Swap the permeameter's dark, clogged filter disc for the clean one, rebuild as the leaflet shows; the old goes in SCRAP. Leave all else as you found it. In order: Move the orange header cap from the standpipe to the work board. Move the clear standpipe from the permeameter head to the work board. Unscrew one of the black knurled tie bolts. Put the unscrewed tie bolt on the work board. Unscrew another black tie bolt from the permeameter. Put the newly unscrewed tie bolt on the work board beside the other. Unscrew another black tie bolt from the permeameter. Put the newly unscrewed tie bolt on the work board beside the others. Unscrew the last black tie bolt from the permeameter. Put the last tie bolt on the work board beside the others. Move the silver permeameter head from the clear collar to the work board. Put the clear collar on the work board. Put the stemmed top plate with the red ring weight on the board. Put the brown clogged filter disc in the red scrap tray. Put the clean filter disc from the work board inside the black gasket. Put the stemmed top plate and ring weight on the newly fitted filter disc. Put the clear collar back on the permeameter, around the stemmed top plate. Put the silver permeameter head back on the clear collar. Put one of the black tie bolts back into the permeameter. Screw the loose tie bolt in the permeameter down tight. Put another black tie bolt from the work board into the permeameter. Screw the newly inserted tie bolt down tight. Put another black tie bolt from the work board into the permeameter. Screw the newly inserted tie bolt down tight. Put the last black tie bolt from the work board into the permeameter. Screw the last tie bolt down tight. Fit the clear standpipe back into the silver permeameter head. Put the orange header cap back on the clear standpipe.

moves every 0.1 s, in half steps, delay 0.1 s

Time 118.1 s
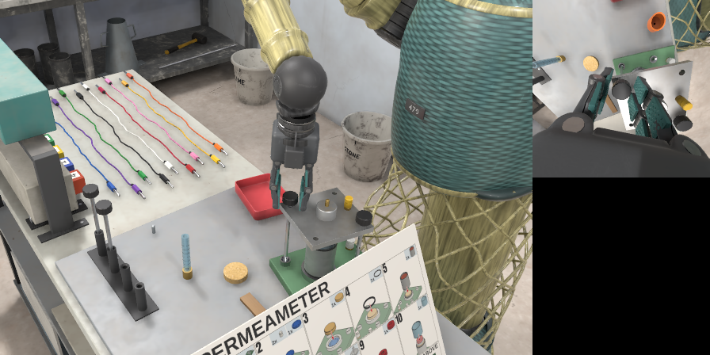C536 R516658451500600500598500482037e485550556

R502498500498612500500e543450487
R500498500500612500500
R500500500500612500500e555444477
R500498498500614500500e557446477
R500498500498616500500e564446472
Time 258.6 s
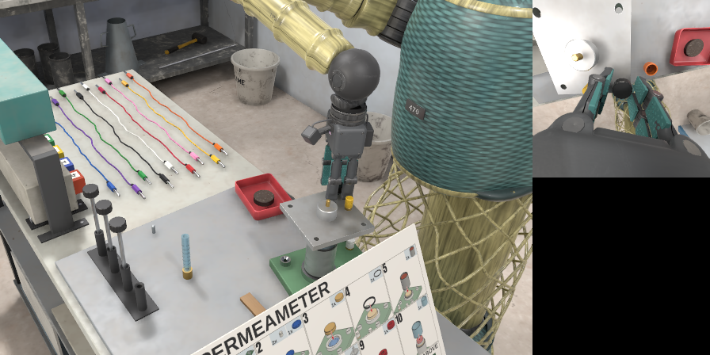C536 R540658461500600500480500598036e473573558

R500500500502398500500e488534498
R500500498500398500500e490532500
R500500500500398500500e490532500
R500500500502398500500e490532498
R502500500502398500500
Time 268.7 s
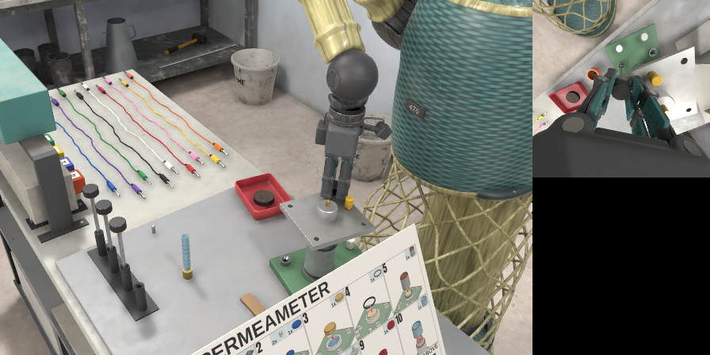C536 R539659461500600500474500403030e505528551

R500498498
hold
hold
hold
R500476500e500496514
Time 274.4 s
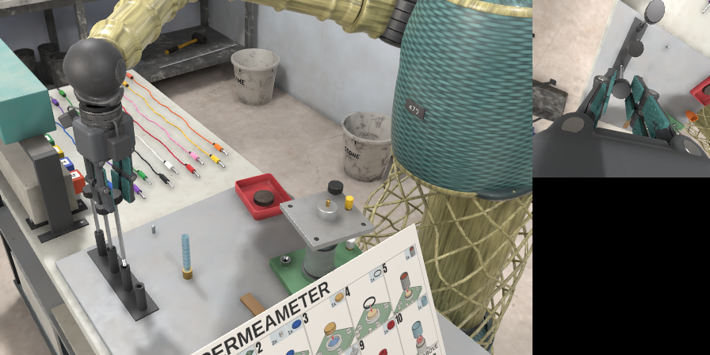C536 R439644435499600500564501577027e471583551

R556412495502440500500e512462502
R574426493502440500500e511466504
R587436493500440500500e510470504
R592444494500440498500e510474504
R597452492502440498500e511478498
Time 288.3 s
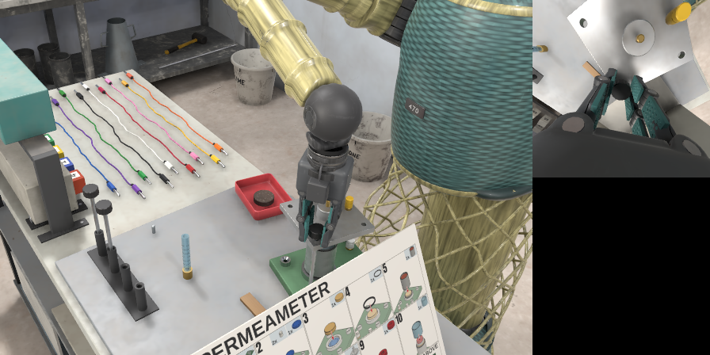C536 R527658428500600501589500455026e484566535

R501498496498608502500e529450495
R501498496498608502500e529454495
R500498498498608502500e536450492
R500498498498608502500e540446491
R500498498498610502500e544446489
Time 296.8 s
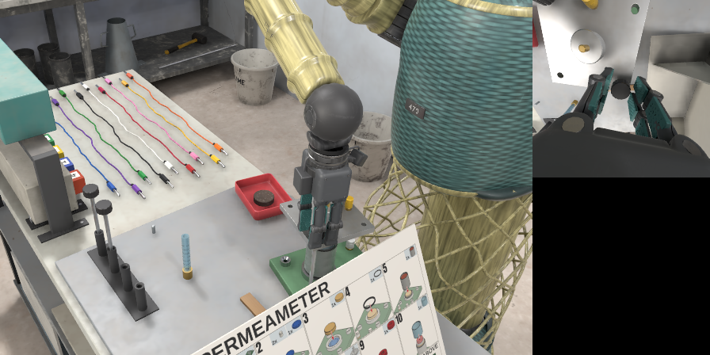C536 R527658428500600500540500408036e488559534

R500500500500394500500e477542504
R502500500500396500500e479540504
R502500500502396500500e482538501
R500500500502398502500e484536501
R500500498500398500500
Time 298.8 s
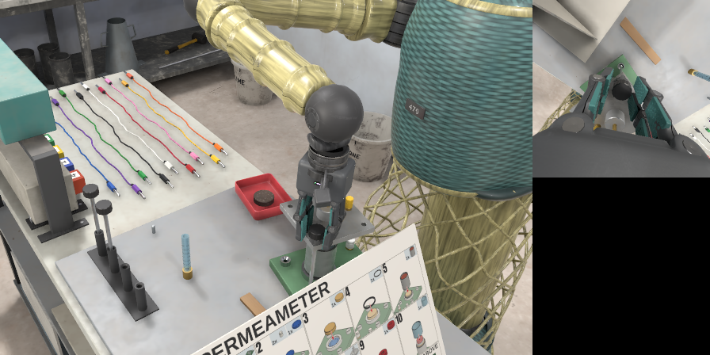C536 R527658428500600500407500536036e474594535

R500500500500528500500e502492498
R502500500500584500500e504484499
R502498498498600500500e504482501
R502498498498602500500e504480501
R502498498498604500494e506476499
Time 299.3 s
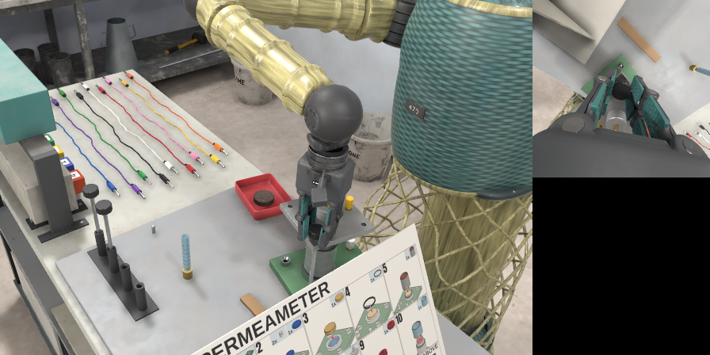C536 R527659428500600500418500558026e474593535

R502498498498604500500e506474501
R502498498498602500500e506476499
R502498498498602500500e506476501
R502498498498604500500e508474499
R502498498498604502500e508472501
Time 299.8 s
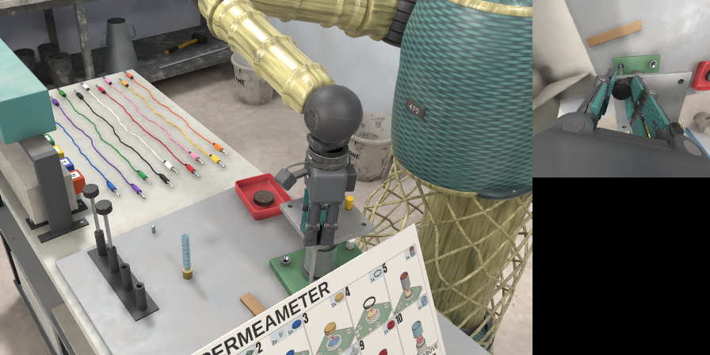C536 R527659428500600500502500600026e476586535

R502498498498602502500
R502498498498602502500e510468502
R502498498496602501500
R502498498496602501500e510470502
R502498498498602502500
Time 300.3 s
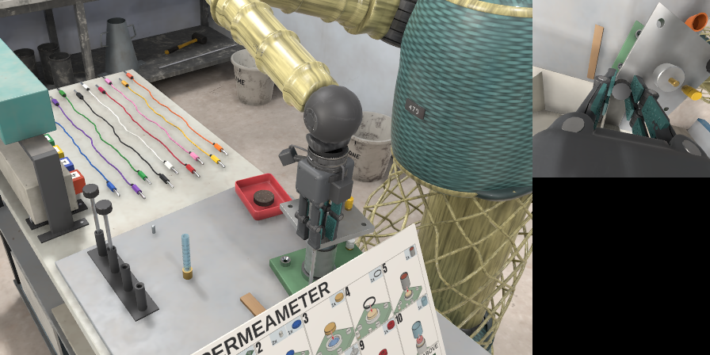C536 R527659428500600501584499554026e478578535

R502498498498602502500e514464498
R502498498498602502500
R502498498498602502500e519460497
R502498498498604502500e519462497
R502498498498606502500e523458496
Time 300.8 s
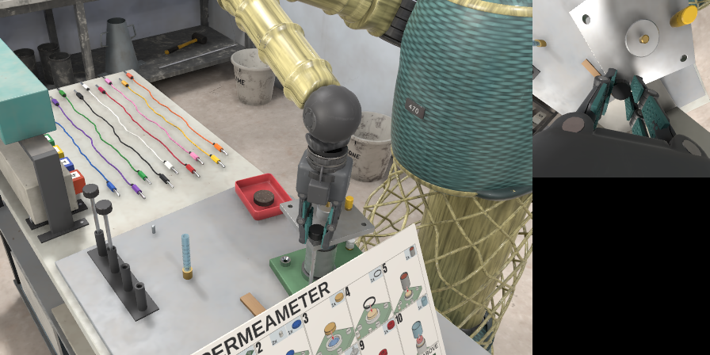C536 R527659428501600500592500460026e482569535

R502498498498608502500e527454495
R502498498498608502500e529452495
R502498498498606502500e532452493
R502498498498606502500e534450492
R500498498498608502500e538448490
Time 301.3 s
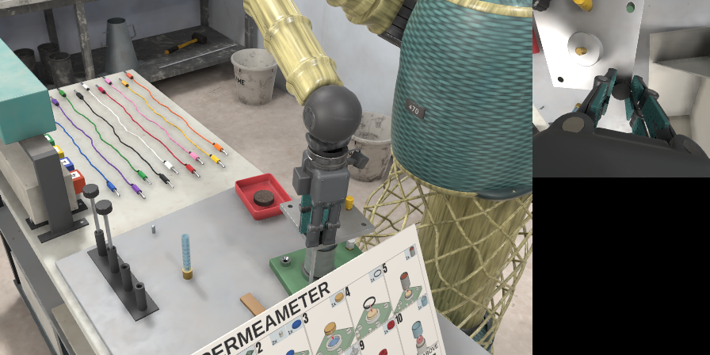C536 R527659428500600500515500401026e489557533

R500498498498610502500e542446489
R500498498498612502500e549446488
R502498498498612502500e553444487
R500498498498594502500
R500498498498550502500
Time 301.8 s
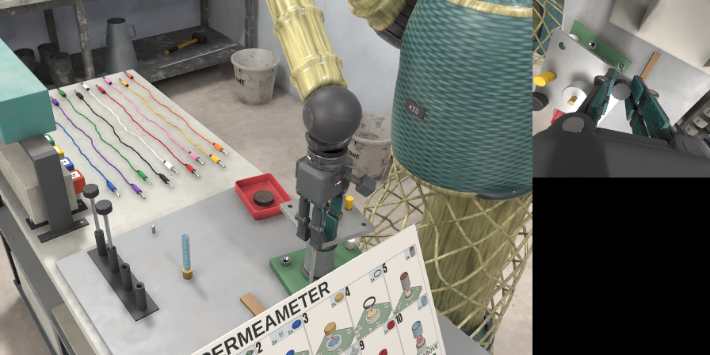C536 R527659428500600500421501438026e500544530

hold
R500498498500502502500
hold
hold
R502500500500500500500
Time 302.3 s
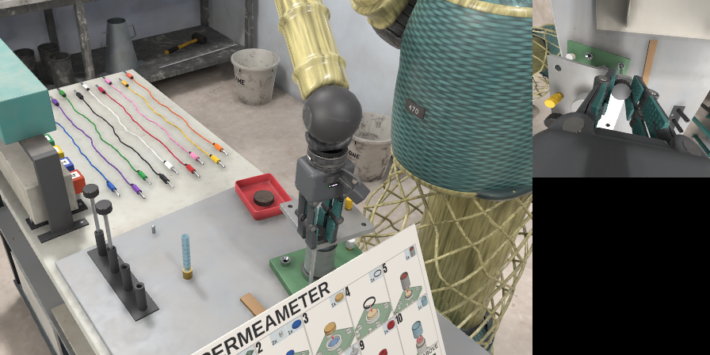C536 R527659428500600500409501458026e504540529

hold
hold
hold
R500500500500500500500
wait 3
R500498500500450502511e478520508
R502498500500402502500e455542515
R500498500500388500500e449552515
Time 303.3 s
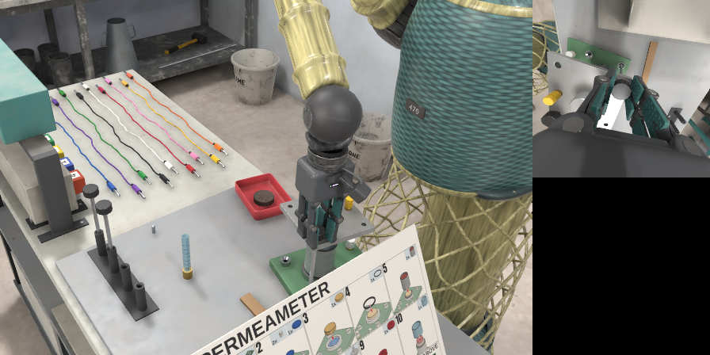C536 R527659428500600500416500445026e503542530

R500500500500388500500e453554512
R500500498500390500500e458552511
R502500498502392500500e462550508
R500502500502394500500e466548506
R500502500502394500500e468546507
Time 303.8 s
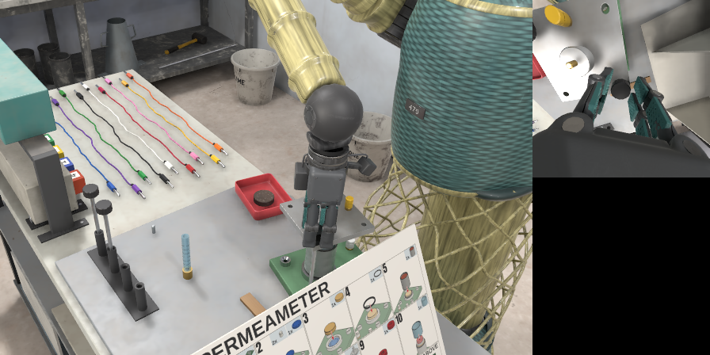C536 R527658428500600500506500400037e490556533

R500500500500394500500e473544505
R500500500500396500500e475542506
R502500500502394500500e480542501
R502500500502394500500e482540501
R502500498500394500500e481540503
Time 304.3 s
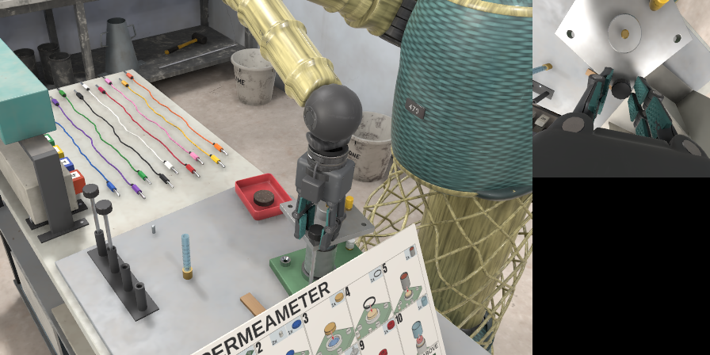C536 R527659428500600500588500452037e483568535

R500500500500396500500e484538501
R500500500502398502500e486534502
R500500498502398500500
R500502500502398500500e487532502
R500500500500400500500e487534502
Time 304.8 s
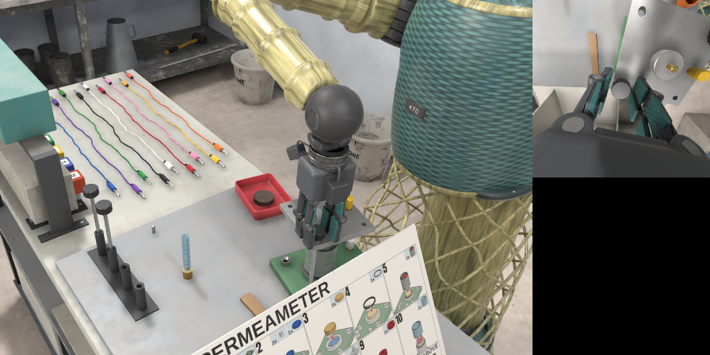C536 R527659428500600500588500547037e479577535

R500500500500400500500e490530500
R502500500500418500484
R502502500500492500500e500502498
R502500500500564500500e507484497
R500500498500596500500e511472498
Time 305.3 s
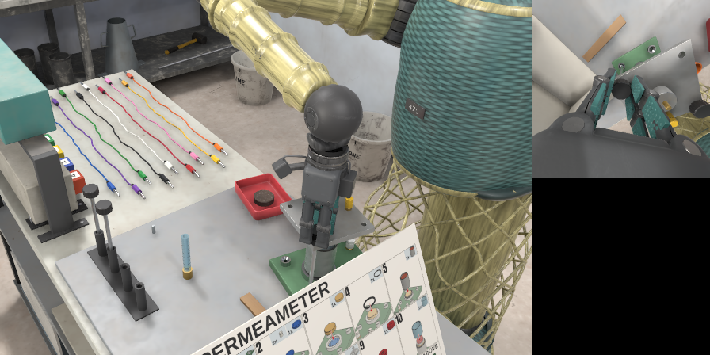C536 R527659428500600500541500591027e476583536

R500500498500602500500e511472498
R502500498498602500494e510472500
R502500498498600500500e513468498
R502500500498600500500e514466498
R502500500498600500500e514466498
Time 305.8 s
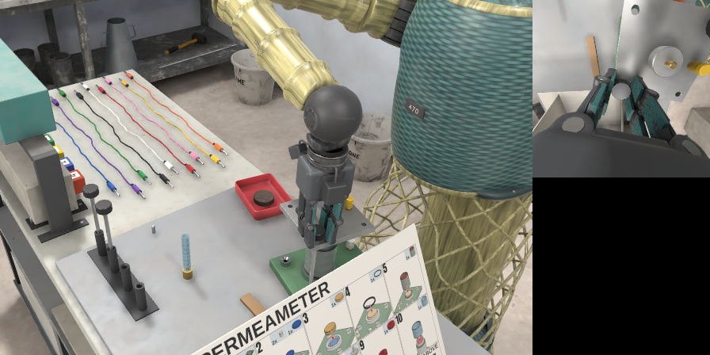C536 R527659428500600500598500521026e479575535

R502500500498600500500e517464497
R502500498498592500500e517468497
R502500498500554500500
R502500498500518500500
hold
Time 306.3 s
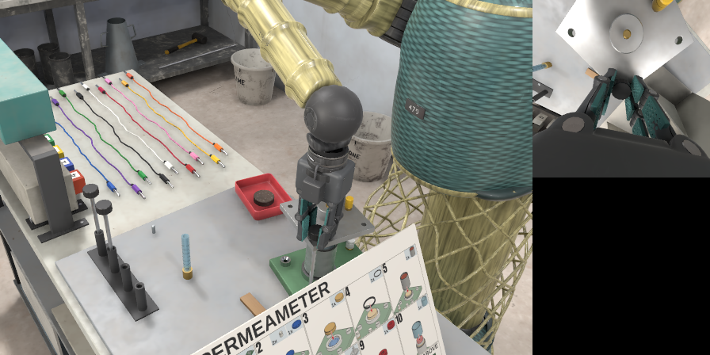C536 R527659428500600500583500444026e483567535

hold
R502500498498520500500
R502500498498540500500e506486499
R502500498498548500500
R502500498498550500500e510482500
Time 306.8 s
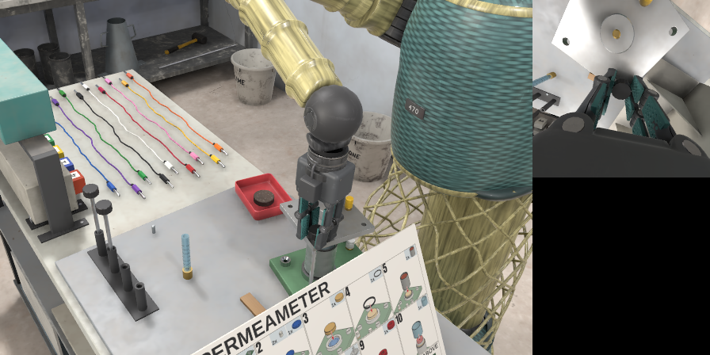C536 R527659428500600500572500431026e484565534

R502500498498550500500
R502500498498548500500e510482500
R502500498498548500500
R502500498498550500500e510480500
R502498498498550500500
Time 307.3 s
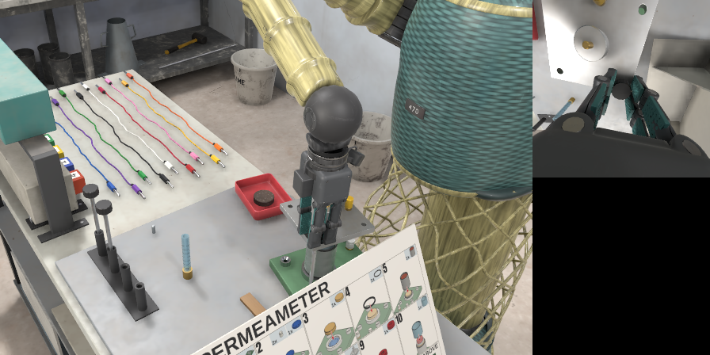C536 R527659428500600501533501406026e488559534

R502498498498548502500e512480500
R502498498498538502500
R500498498498526500500
R500500500500498500500
hold
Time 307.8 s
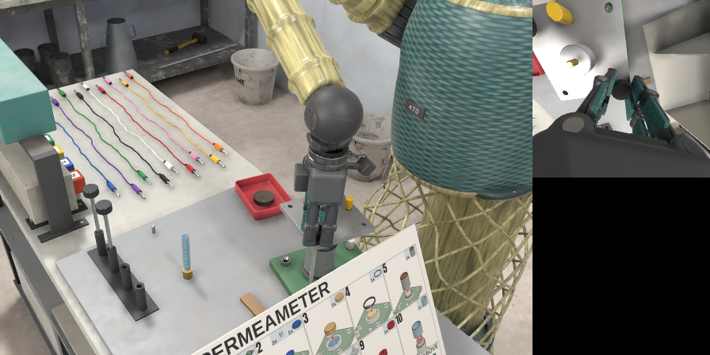C536 R527659428500600500498500400026e491555533

hold
hold
hold
R500500500500512500500e502498498
R500500500500526500500
R500500500500522500500
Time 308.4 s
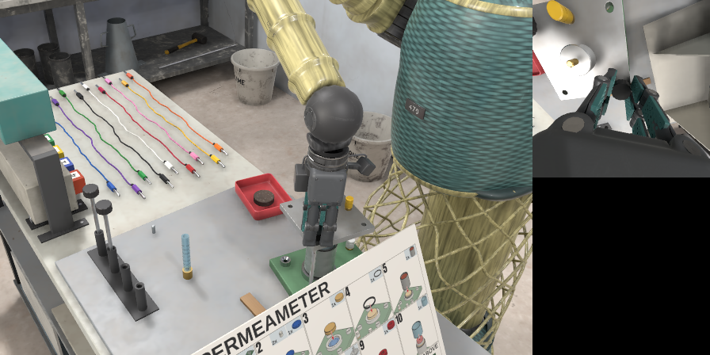C536 R527659428500600500499500400026e491555533

R500500500500512502511
hold
hold
hold
hold
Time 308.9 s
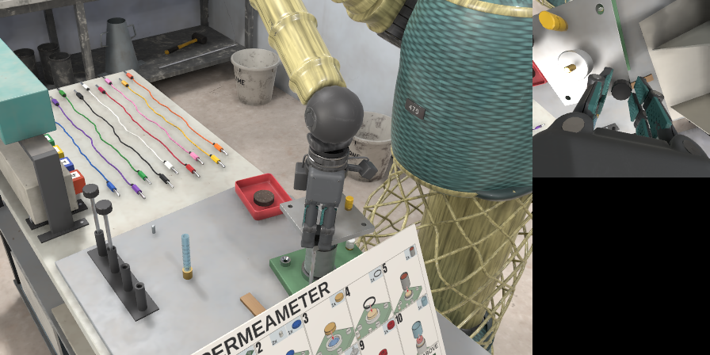C536 R527659428499600500489500401038e492553533

hold
R500474500e498496510
R498446500500496498500e499488518
R487422504500478498500e495486530
R473412505500458500508e488492536
R446420509500448500500e476504543
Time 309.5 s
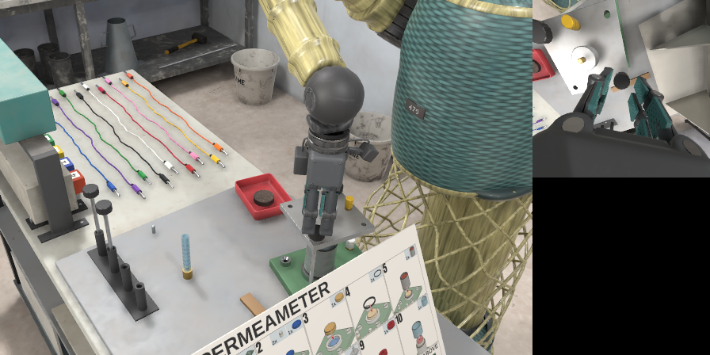C536 R526649428500600500496500400038e491551537

R420438515502444500500e468518545
R402458517502442500500e464530546
R395472518502442500500e464534543
R395480518502442500500e467536539
R393488518502442500500e468540535
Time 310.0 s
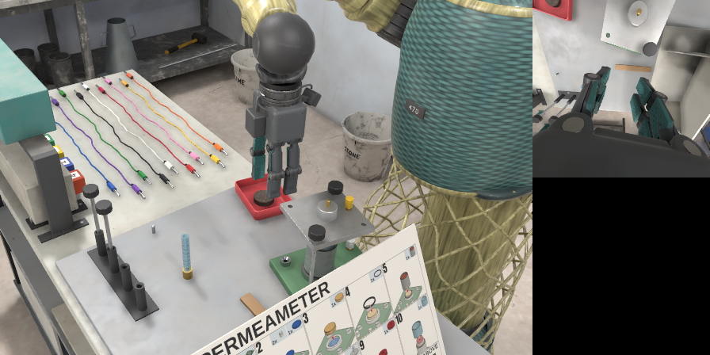C536 R504633432500600500547500412046e483556549

R391496518500442500500e470540531
R391500520500444500500e473538528
R393502520502444502500e476538524
R393504518502442502500e479538519
R393510518500442502500e481538515
